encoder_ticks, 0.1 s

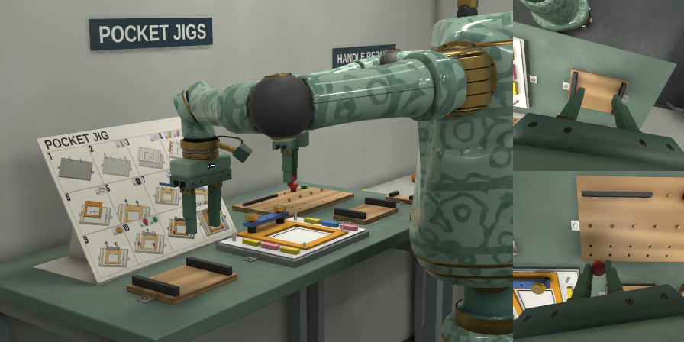R joints 90 54 -95 97 115 -98 -100, 490 -308 101, 0 -1 -100, -12 -99 1, 23. L joints 91 50 -92 99 118 -103 61, 487 264 126, 0 0 -100, 35 94 0, 50. Torso joints 360. Base. Camera -39 1518 479, 31 -93 -19, -95 -32 -2
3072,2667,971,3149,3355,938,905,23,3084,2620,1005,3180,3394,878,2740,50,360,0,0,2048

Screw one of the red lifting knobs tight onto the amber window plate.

3062,2626,979,3223,3342,923,852,0,3084,2620,1005,3179,3394,878,2739,50,360,0,0,2048
